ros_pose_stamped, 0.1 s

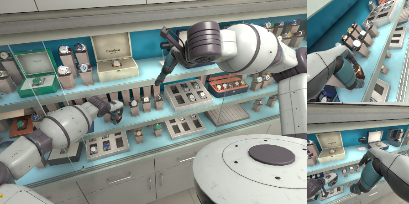R 568 16 1487, 37 43 -82, 83 -55 8, 53, tips 21 8 154, 21 108 155, 8 55 93. L 823 214 1121, 25 3 -97, -77 61 -18, 36, tips 22 -19 153, 22 -97 155, 9 -55 80. Camera 13 215 1768, 79 -23 -57, -30 -95 -4
right_pose: {position: {x: 0.5685, y: 0.0163, z: 1.4871}, orientation: {x: -0.836, y: -0.461, z: -0.280, w: 0.104}}
right_gripper: {position: 0.0533}
right_thumb: {thumb_x: 0.0213, thumb_y: 0.0077, thumb_z: 0.1535}
right_index: {index_x: 0.0213, index_y: 0.1082, index_z: 0.1547}
right_middle: {middle_x: 0.0085, middle_y: 0.0545, middle_z: 0.0925}
left_pose: {position: {x: 0.8233, y: 0.2145, z: 1.1206}, orientation: {x: -0.439, y: 0.889, z: -0.043, w: 0.121}}
left_gripper: {position: 0.0362}
left_thumb: {thumb_x: 0.0216, thumb_y: -0.0191, thumb_z: 0.1531}
left_index: {index_x: 0.0216, index_y: -0.0968, index_z: 0.1545}
left_middle: {middle_x: 0.0087, middle_y: -0.0546, middle_z: 0.0797}

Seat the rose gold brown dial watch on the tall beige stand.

right_pose: {position: {x: 0.5686, y: 0.0164, z: 1.4872}, orientation: {x: -0.836, y: -0.461, z: -0.280, w: 0.104}}
right_gripper: {position: 0.0534}
right_thumb: {thumb_x: 0.0213, thumb_y: 0.0078, thumb_z: 0.1535}
right_index: {index_x: 0.0213, index_y: 0.1084, index_z: 0.1547}
right_middle: {middle_x: 0.0085, middle_y: 0.0544, middle_z: 0.0921}
left_pose: {position: {x: 0.8196, y: 0.2231, z: 1.1345}, orientation: {x: -0.391, y: 0.899, z: -0.042, w: 0.194}}
left_gripper: {position: 0.0216}
left_thumb: {thumb_x: 0.0223, thumb_y: -0.0367, thumb_z: 0.1503}
left_index: {index_x: 0.0237, index_y: -0.0800, index_z: 0.1518}
left_middle: {middle_x: 0.0087, middle_y: -0.0556, middle_z: 0.0787}
